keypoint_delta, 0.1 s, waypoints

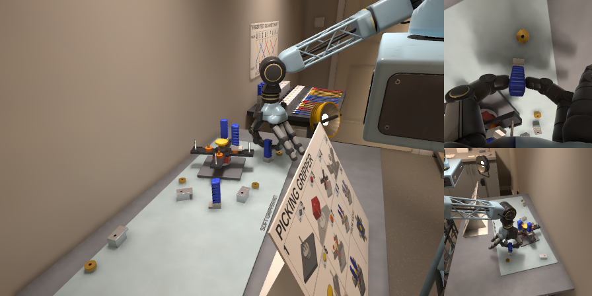R 153 438 917, -1 100 0, 72 1 -70, 23, tips 0 -26 158, 30 122 160, 0 21 160, -30 124 157. Camera 505, -2 43 90, 100 4 0

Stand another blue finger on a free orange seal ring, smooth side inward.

R499499499512501491490501512t500501498i500503498m500497498r500498502
